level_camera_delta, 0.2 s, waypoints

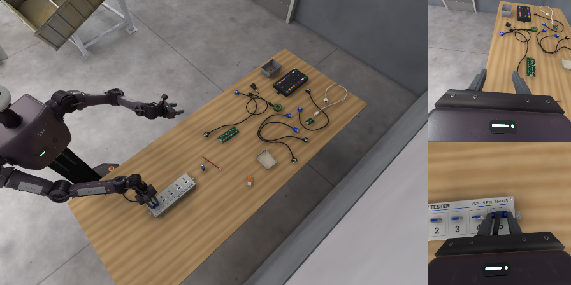R -371 1438 374, 33 87 -36, -75 1 -66, 33. L -235 1216 892, 57 61 55, 69 0 -72, 58. Base. Camera 1505, -2 88 48, 100 2 0

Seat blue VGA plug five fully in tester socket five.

R500497499500500500515 L500500500 B500500500
